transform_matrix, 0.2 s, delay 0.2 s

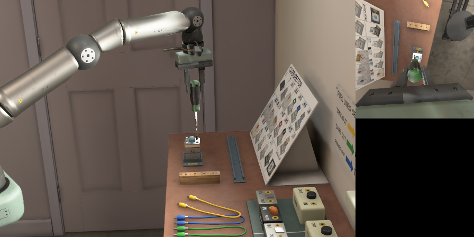R 737 -76 262, 0 0 -100, -93 36 0, 33. Base. Camera -308 -1557 845, 51 78 -35, 82 -56 -5
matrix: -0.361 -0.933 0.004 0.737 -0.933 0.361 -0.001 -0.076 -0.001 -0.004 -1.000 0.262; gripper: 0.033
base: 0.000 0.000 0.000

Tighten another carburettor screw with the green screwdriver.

matrix: 0.542 -0.840 0.002 0.740 -0.840 -0.542 0.002 -0.075 -0.001 -0.003 -1.000 0.261; gripper: 0.027
